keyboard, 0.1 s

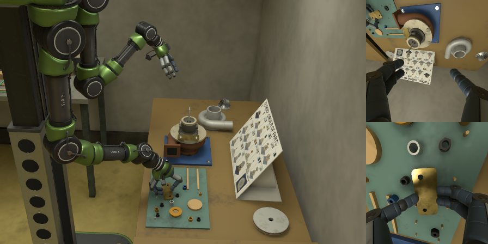R -17 1178 1322, 18 98 2, -97 18 -16, 30, tips 0 -23 128, 12 24 130, -12 24 131. L -9 828 1762, 51 82 -25, 19 18 97, 92, tips 0 56 145, 12 -54 147, -12 -54 147. Base. Camera 1184, 2 53 85, 100 -4 0

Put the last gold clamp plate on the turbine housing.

R> r1 x15
